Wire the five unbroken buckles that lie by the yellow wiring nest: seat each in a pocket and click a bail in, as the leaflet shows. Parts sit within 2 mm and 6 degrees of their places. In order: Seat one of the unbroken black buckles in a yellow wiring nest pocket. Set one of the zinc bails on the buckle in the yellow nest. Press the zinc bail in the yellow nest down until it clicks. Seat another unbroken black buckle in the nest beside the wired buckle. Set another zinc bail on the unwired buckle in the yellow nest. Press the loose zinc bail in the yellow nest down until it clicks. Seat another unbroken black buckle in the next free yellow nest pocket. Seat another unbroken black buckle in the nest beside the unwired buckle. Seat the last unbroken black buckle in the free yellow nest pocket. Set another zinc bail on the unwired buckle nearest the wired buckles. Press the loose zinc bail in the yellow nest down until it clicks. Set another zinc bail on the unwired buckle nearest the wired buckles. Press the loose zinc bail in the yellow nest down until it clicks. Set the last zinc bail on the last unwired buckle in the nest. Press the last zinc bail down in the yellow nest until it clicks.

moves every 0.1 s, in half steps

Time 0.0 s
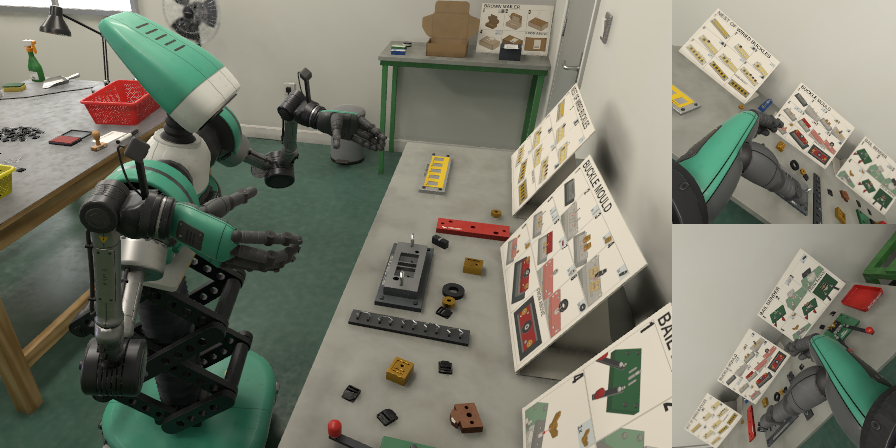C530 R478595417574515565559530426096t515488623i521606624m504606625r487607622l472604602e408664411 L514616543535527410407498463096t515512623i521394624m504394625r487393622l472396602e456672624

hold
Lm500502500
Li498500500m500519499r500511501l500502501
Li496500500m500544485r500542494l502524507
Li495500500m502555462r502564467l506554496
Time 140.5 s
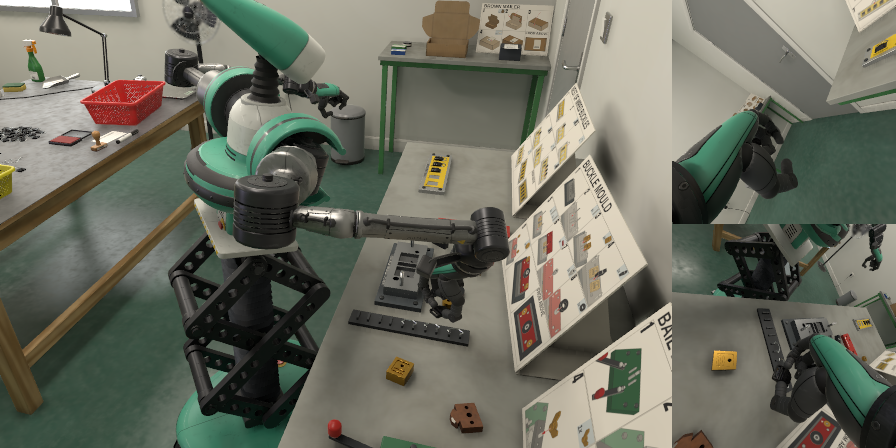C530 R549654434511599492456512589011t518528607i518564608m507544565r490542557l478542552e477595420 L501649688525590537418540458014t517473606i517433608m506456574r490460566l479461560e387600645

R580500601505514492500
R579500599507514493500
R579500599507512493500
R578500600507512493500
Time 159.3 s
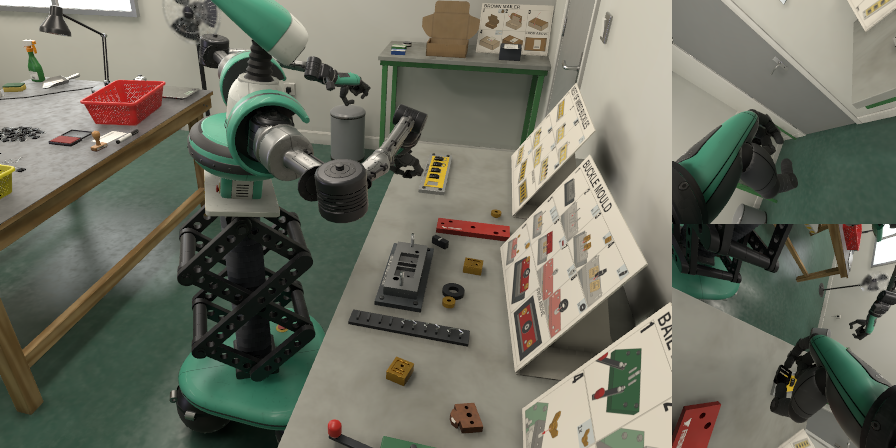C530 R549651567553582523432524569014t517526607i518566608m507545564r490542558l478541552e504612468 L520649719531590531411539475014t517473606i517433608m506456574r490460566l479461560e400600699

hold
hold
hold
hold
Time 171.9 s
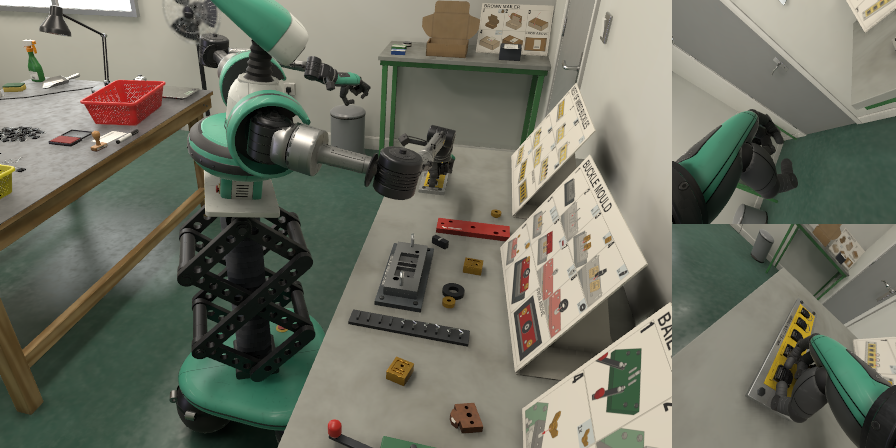C530 R573679610500600500524500597011t517529606i518565607m506544565r490542557l478541552e534622511 L520649719531590531412540475014t517473606i517433608m506456574r490460566l479461560e400599699

hold
hold
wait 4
Rt500501500i501498499
Rt500500499i500499500
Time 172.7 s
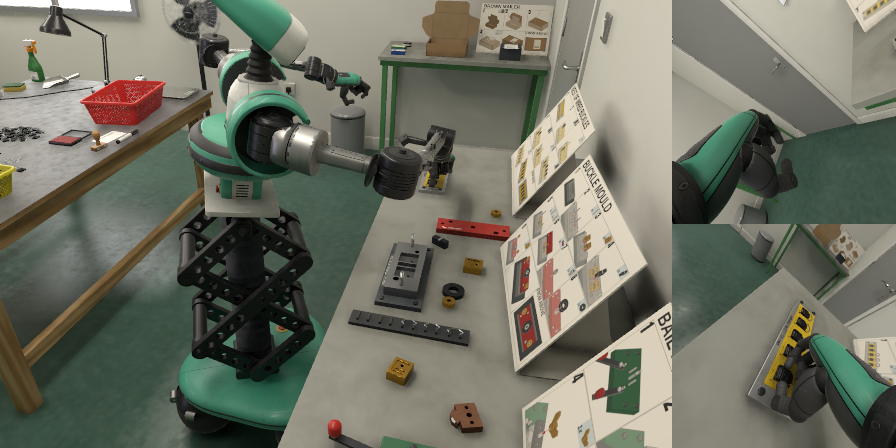C530 R573679610500600500524500597011t517529606i518565607m506544565r490542557l478541552e534622511 L520649719531590531412540475014t517473606i517433608m506456574r490460566l479461560e400599699

Rt500499500i500501500
Rt500498500i500502500
R499500502i500501500
R501500503
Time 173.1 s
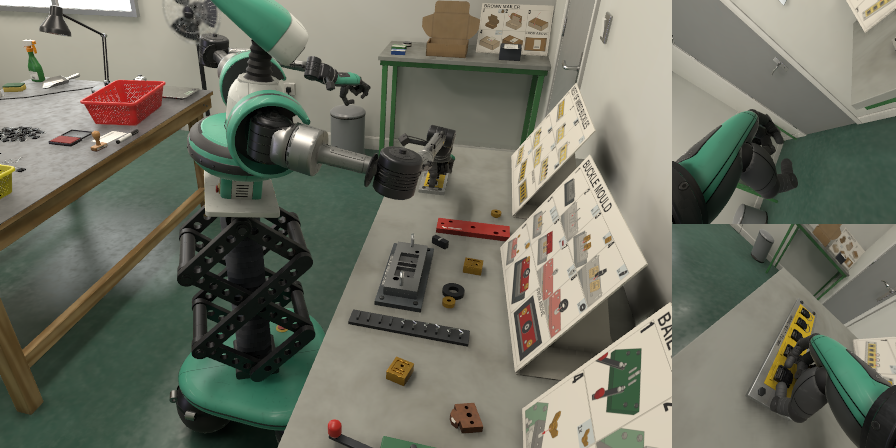C530 R573679610500600500524500597014t517527606i518566608m506544565r490542557l478541552e534622511 L520649719531590531412540475014t517473606i517433608m506456574r490460566l479461560e400599699

R502500504m500500502r500499502l500499501
R501498503i500501500m500499505r500499504l500500503
R501498503m500500506l501498505
Rm500500506l500499503
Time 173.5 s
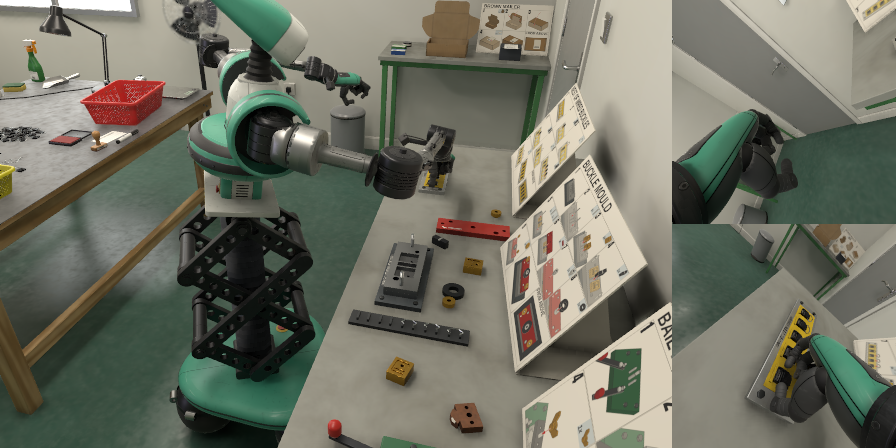C530 R573679610500600500524500597014t517527606i518567608m506544569r490541561l478541555e534622511 L520649719531590531412540475014t517473606i517433608m506456574r490460566l479461560e400599699

R500498500m500500504r500500502l500500503
R498494496r500500502l500500502
R498488496
R499480497m500500501r500500502
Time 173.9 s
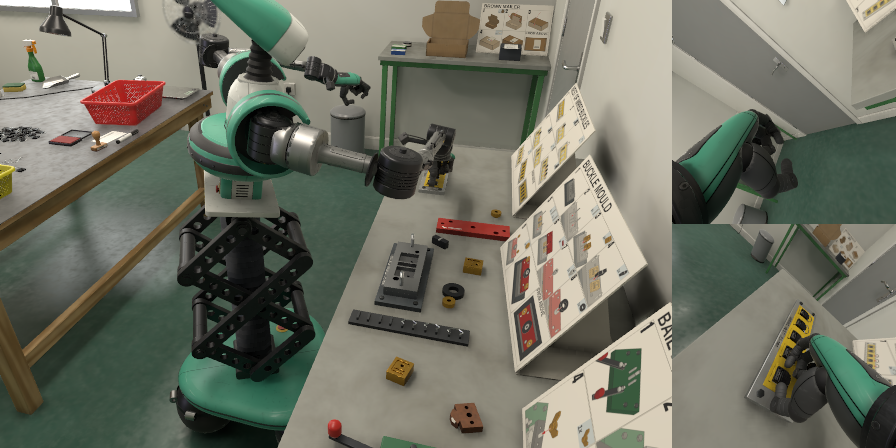C530 R573678610500600500524500597014t517527606i518567608m506544573r490541563l478540558e534622511 L520649719531590531412540475014t517473606i517433608m506456574r490460566l479461560e400599699

R499476497l500500501
R499478497r500500502
R499484497
Rr500499501
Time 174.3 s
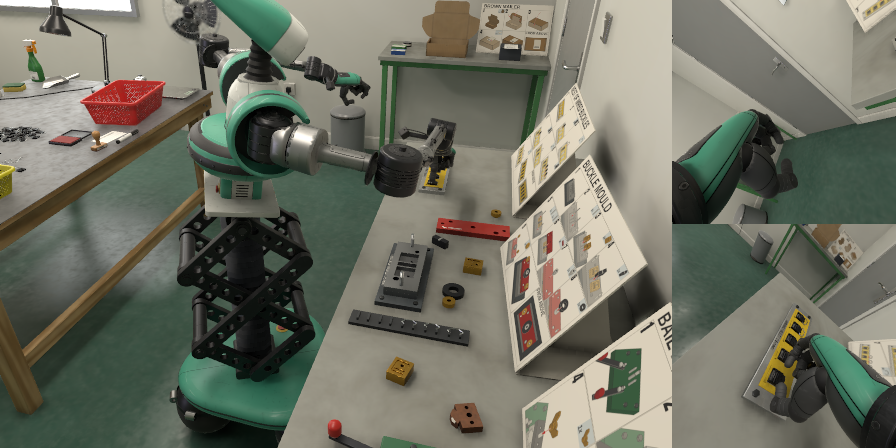C530 R573674610500600500524500597014t517527606i518567608m506544574r490541565l478540559e534620510 L520649719531590531412540475014t517473606i517433608m506456574r490460566l479461560e400599699

Rr500499501l501499501
hold
hold
R499496502t500505500i500495500
R500490500
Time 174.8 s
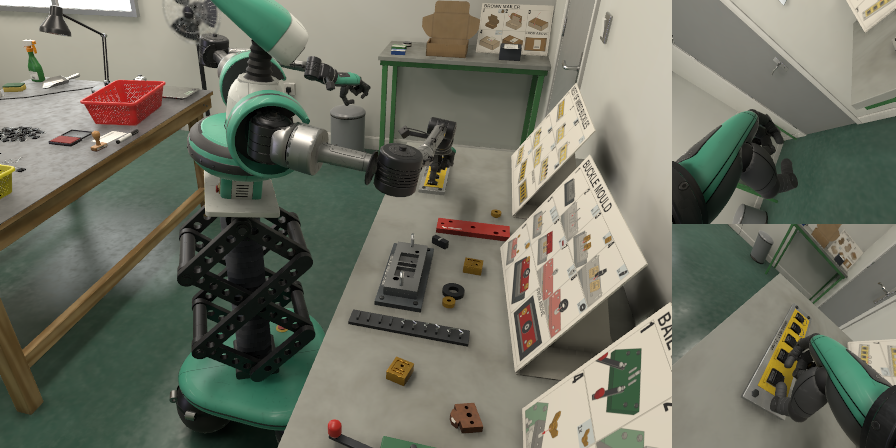C530 R573673610500600500524500597011t517529606i517565608m506544574r490540566l479539560e534620510 L520649719531590531412540475014t517473606i517433608m506456574r490460566l479461560e400599699

R500480496502500497500i500495500
R500470488505500492500t500502500i500496500
R502454471511500479500e484482444
R503444452520500465500t500502500i500498500e469480416
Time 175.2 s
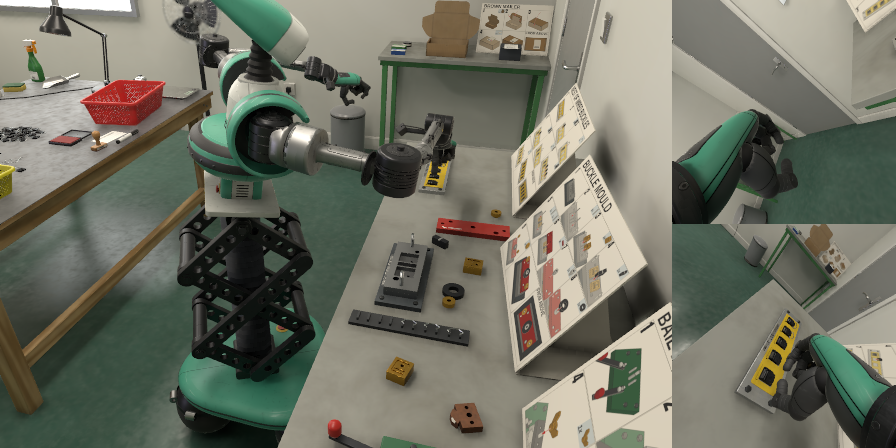C530 R574666606511599506524492597005t517532606i518561608m506544574r490540566l479539560e533618505 L521649719531590531411540475014t517473606i517433608m506456574r490460566l479461560e400600699

R504440431524502456500t500499499i500498499
R505442415524502451500t501502498i501496498m500500498r500500498l500501498
R507456400518500457500t500499500i500499500m500500501r499500500l500501500
R513472392508502465500t500502500i500498500m500500499r500500499l500500499
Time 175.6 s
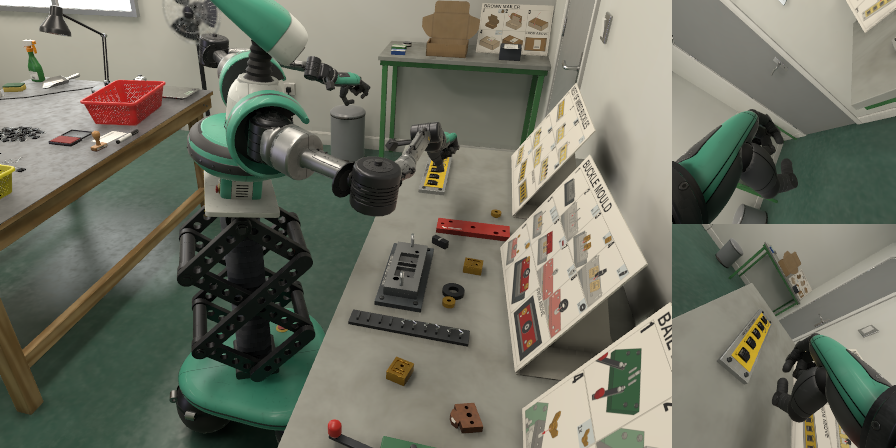C530 R576655589541589520518471594003t518533605i518559607m506543573r490540565l479540559e520616483 L520649719532590531412540475014t517473606i517433608m506456574r490460566l479461560e400599699

R518488383498504473500t500500501i500502501m500500501r500500501l500500501
R520498377492504478500t500501501
R519502374490504482500i500502500m500500501l500500501
R518502376489506484500
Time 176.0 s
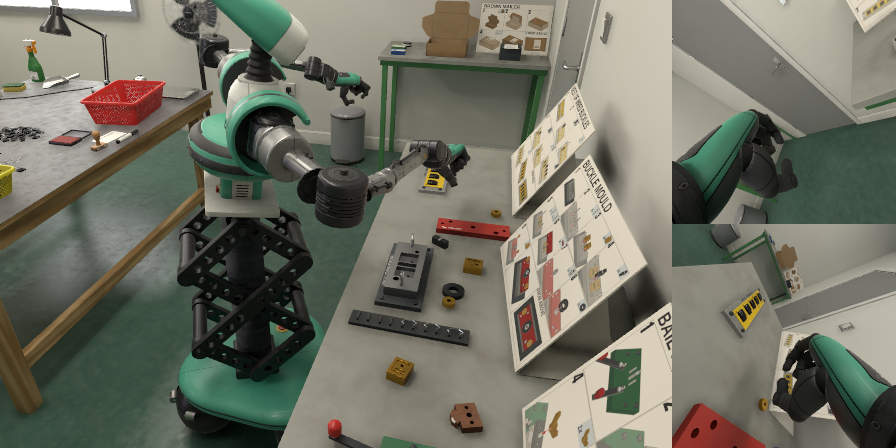C530 R580654563555582514517472595003t518534607i518560608m506543574r490540566l479539560e503614468 L520649719531590531412540475014t517473606i517433608m506456574r490460566l479461560e400599699

R511502376487506487500
R504502376486506489500
R492502376484506495500
R482500377482506498500
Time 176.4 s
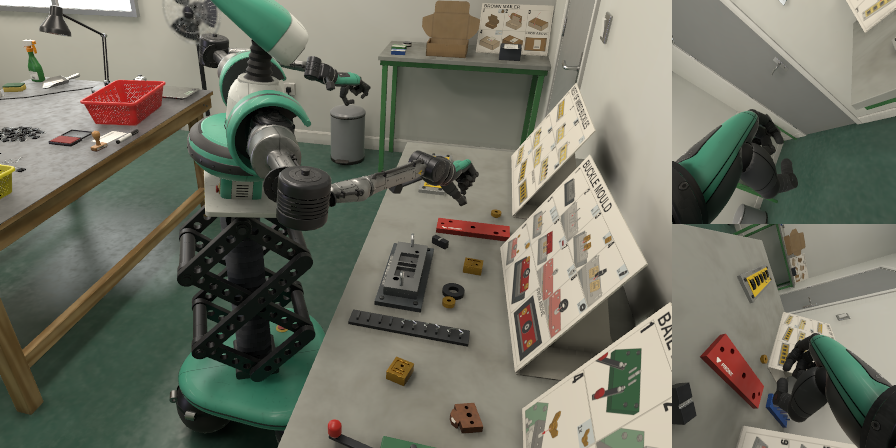C530 R580654537561579504519480596003t518534607i518561608m506543574r490540566l478539560e486610460 L520649719531590531412540475014t517473606i517433608m506456574r490460566l479461560e400599699

R474500378480506501500e419490479
R471500379482506503500
R468500380482508505500
R463500381481508507500
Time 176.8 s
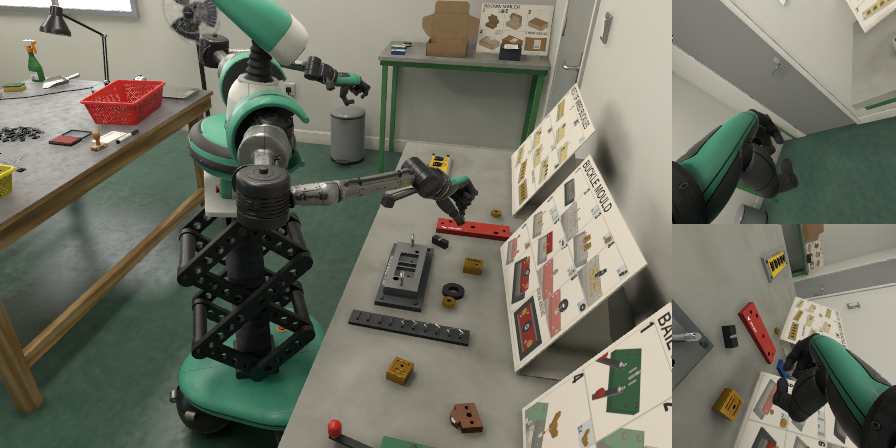C530 R574654512559580491524493597003t518534607i518561608m506543574r490540566l478539560e469608457 L520649719531590531412540475014t517473606i517433608m506456574r490460566l479461560e400600699

R454500387484506511500
R444500390487506516500
R435498394490506520500
R428498397490506522500
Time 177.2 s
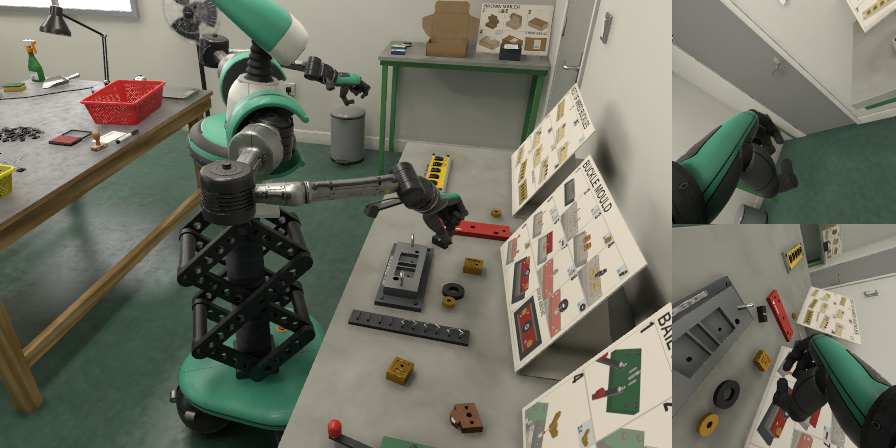C530 R561654489551584482528504596003t518534607i518561608m506543574r490540566l478539560e454606457 L520649719531590531412540475014t517473606i517433608m506456574r490460566l479461560e400600699

R427500399490504522500
R426502400491504525500e455496511
R433510405496504528500e471498508
R441522414501504532500e489500502
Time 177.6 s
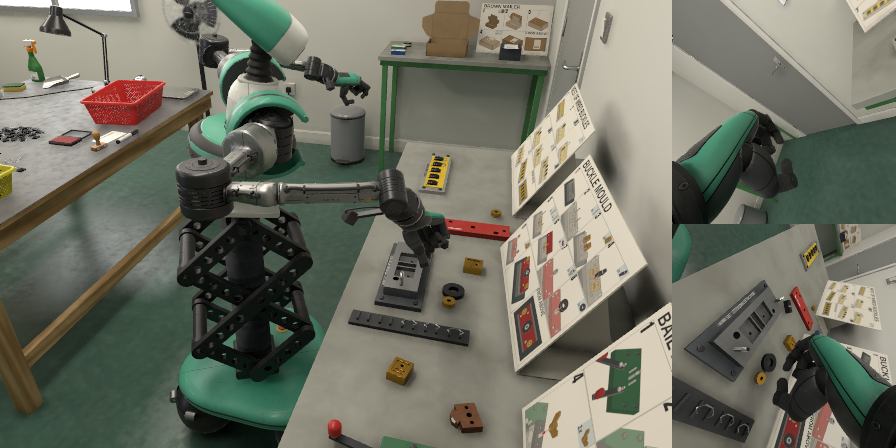C530 R546656470535591477529512595003t518534607i518561608m506543574r490540566l478539560e443605460 L520649719532590531412540475014t517473606i517433608m506456574r490460566l479461560e400600699

R453542425509504537500e515498495
R463556436515504540500
R470562447519502541500
R476556456519502536500
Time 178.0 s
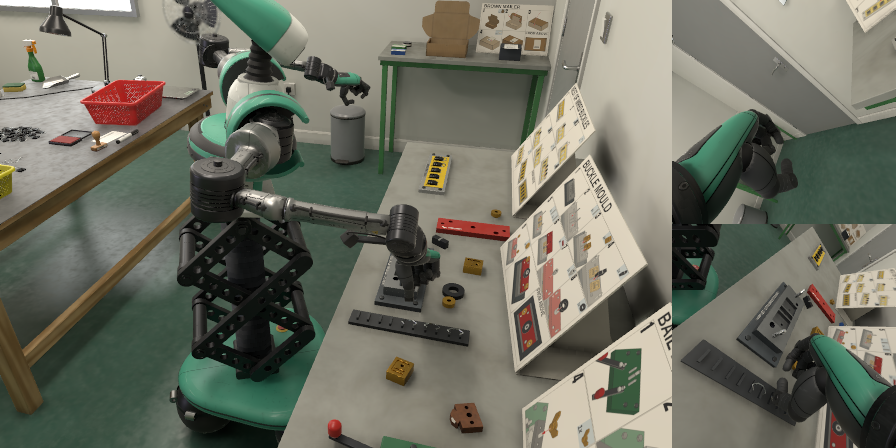C530 R537667457510599488528509596003t518534607i518561608m506543574r490540566l478539560e449605458 L520649719531590531412540475014t517473606i517433608m506456574r490460566l479461560e400600699

R482542469513502528500
R489526481507500519500
R494512491503500509500
hold
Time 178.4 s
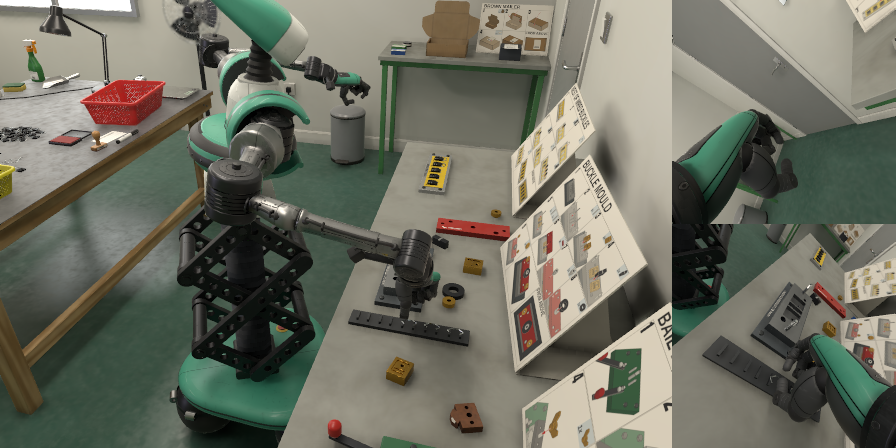C530 R535672454498600494528506596003t518534607i518561608m506543574r490540566l478539560e456606457 L520649719531590531412540475014t517473606i517433608m506456574r490460566l479461560e400599699

hold
hold
R504506500493498500500
R509514501486496503500
R514526504480494506500
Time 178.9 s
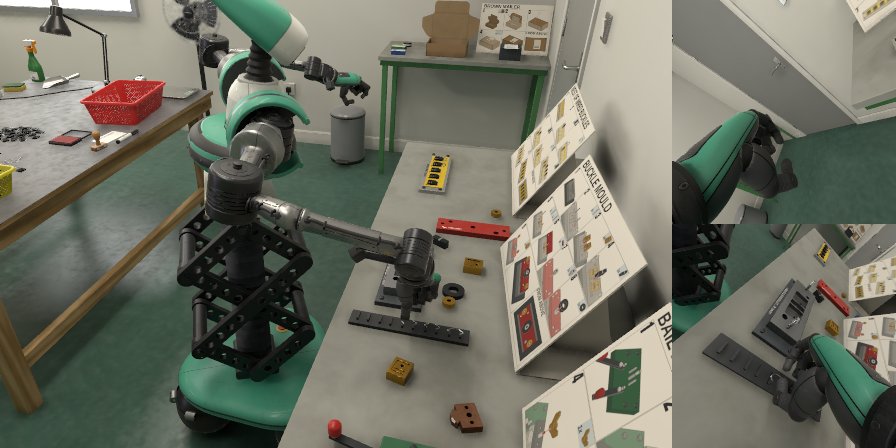C530 R535673454497599489526511596003t518534607i518561608m506543574r490540566l478539560e457605457 L520649719531590531412540475014t517473606i517433608m506456574r490460566l479461560e400599699

R516534505477494506500
R512534503483496504500
R506528502492498502500
R501518498
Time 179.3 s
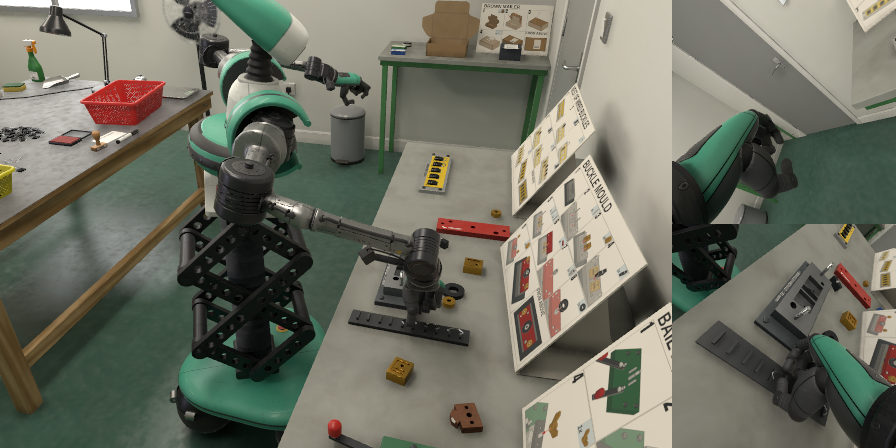C530 R538680454494597478523523595003t518534607i518561608m506543574r490540566l478539560e461605457 L521649719531590531411540475014t517473606i517433608m506456574r490460566l479461560e400599699

R498510499497500501500
hold
hold
Ri499501502
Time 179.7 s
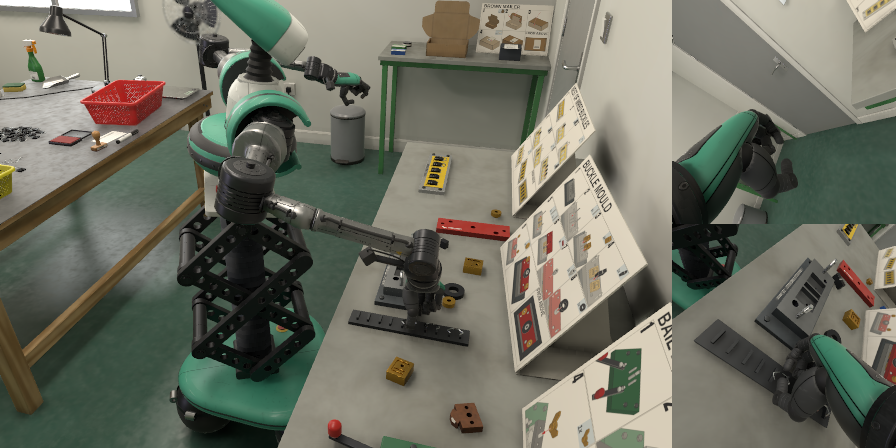C530 R538680454494597476523524594003t518534607i518560606m506543574r490540566l478539560e461605457 L520649719531590531412540475014t517473606i517433608m506456574r490460566l479461560e400599699

hold
R499504497503500499500t499503500i499499502
R499498497509500497500t499505500i500497502
R499494497518500495500t500504500i501496501
R501494498522500495500t500503500i501495500
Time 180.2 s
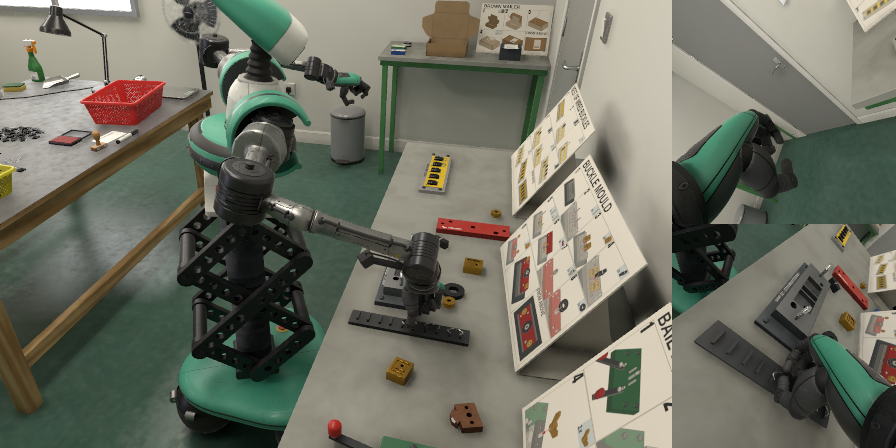C530 R538680454496598482523518596000t517538607i518557608m506543574r490540566l478539560e461606457 L520649719531590531412540475014t517473606i517433608m506456574r490460566l479461560e400600699

R502498504522500495500i500494500
R502500504514500497500i500495500
Rt500503500
Rt500504500
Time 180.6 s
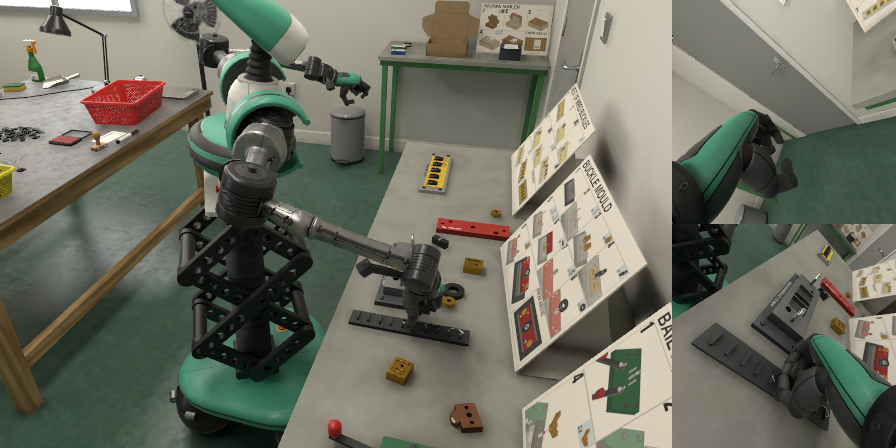C530 R538680455498600493523507597000t518539607i519552609m506543574r490540566l478539560e462607457 L520649719531590531412540475014t517473606i517433608m506456574r490460566l479461560e400599699

Rt500501498i501498498
Rt500502497i501496497m500500497r500500497l500500498
Rt500501498l501500497
Ri500497499m500500497r500500497
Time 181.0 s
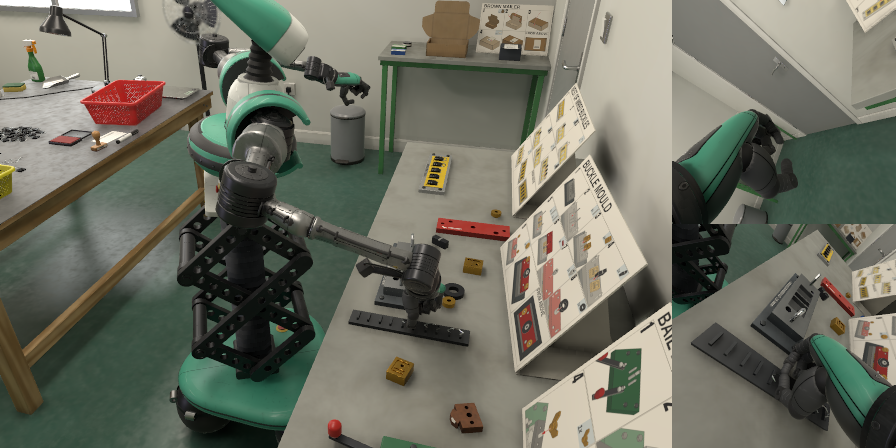C530 R538680455498600493524507597000t518540606i519551607m506543572r490540564l479539558e462607457 L520649719531590531412540475014t517473606i517433608m506456574r490460566l479461560e400599699

Rm500500497r500500497l501500498
R498496499r500501498l500501498
R498494499t500502499
R498488499
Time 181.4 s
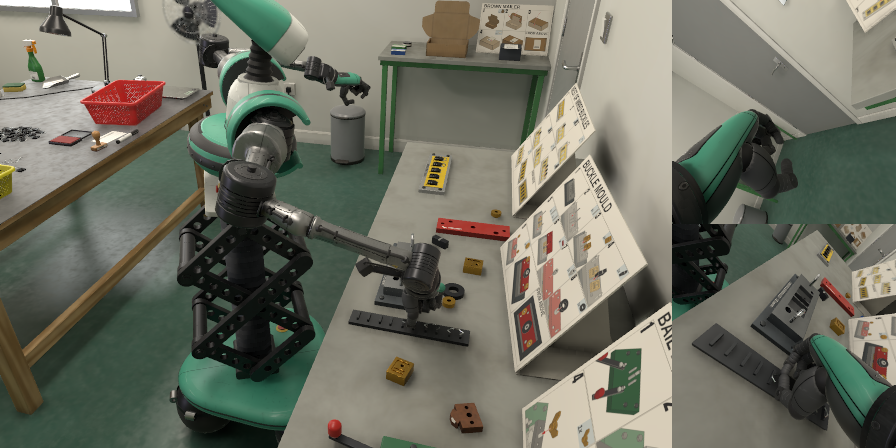C530 R538679455498600493524507597000t518539606i519551608m506543569r490541561l479540555e461606457 L520649719531590531412540475014t517473606i517433608m506456574r490460566l479461560e400599699

R499482497
R500476493
R501478491502500501500
R500486493
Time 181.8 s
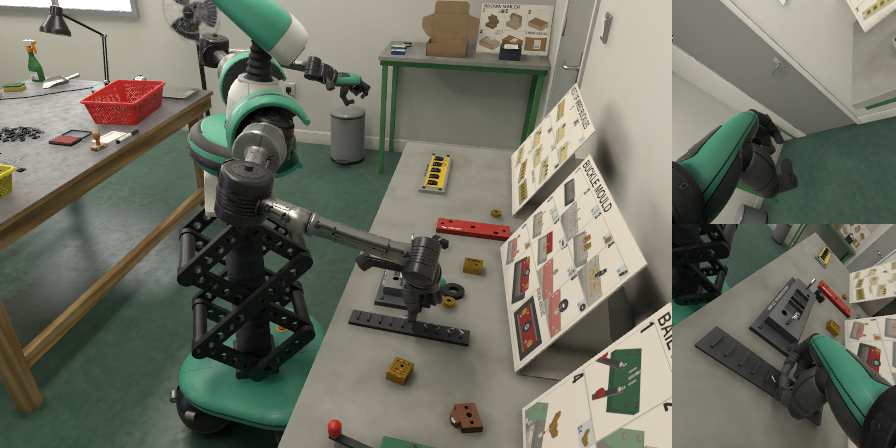C530 R538675454498600493524507597000t518539606i519551608m506543569r490541561l479540555e461606457 L520649719531590531412540475014t517473606i517433608m506456574r490460566l479461560e400599699

hold
hold
hold
R500496500
R502490501
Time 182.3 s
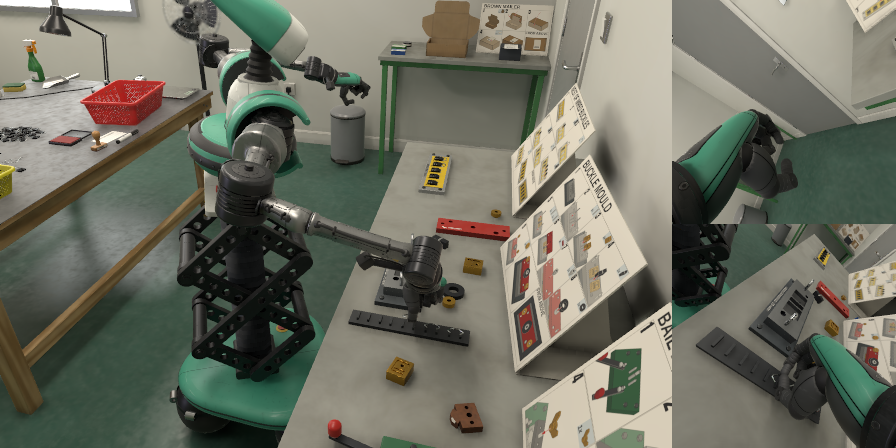C530 R538674453498600493523507597000t518539606i519551608m506543569r490541561l479540555e461606457 L520649719531590531412540475014t517473606i517433608m506456574r490460566l479461560e400599699

R505480503498502496500
R508468510495502490500
R516450522489506476500
R526436538482510465500
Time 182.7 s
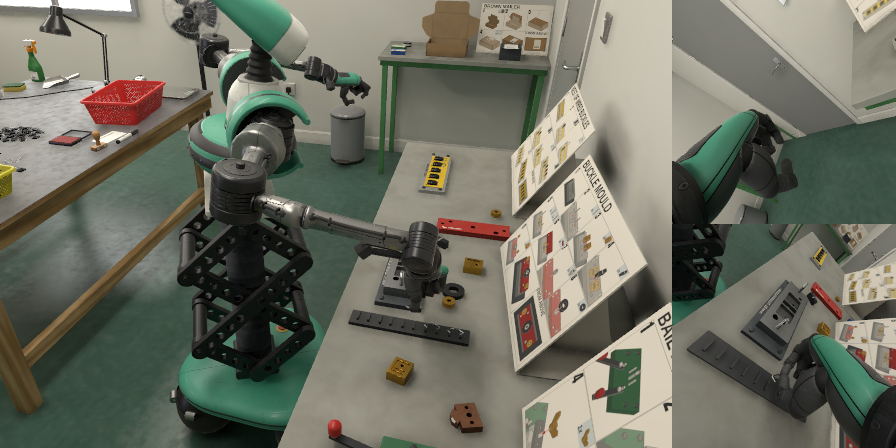C530 R540668455506599489526509596000t518539606i519551608m506543569r490541561l479540555e456605457 L521649719531590531411540475014t517473606i517433608m506456574r490460566l479461560e400599699

R541432555482516455500
R555438569485520450500e443506511
R569456578496522455500
R578476586508522462500t501503499m500501499r499501499l500500499
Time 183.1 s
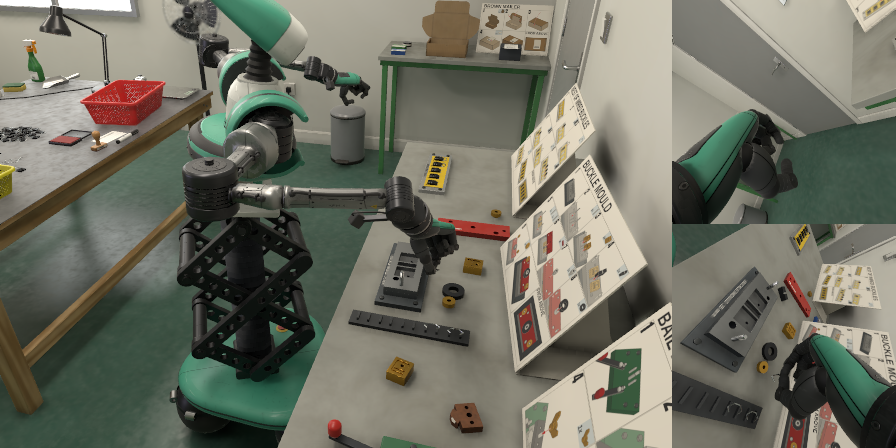C530 R552655468534591476542508591000t517539606i519551608m506543569r490541561l479540555e446605459 L520649719531590531412540475014t517473606i517433608m506456574r490460566l479461560e400599699

R586492588516522468500t501504499m500501498r499501498
R588498592521522471500t501504498i501497498l500500498
R588502592525522473500m500500497r500501498
R586502591526522474500l500501498
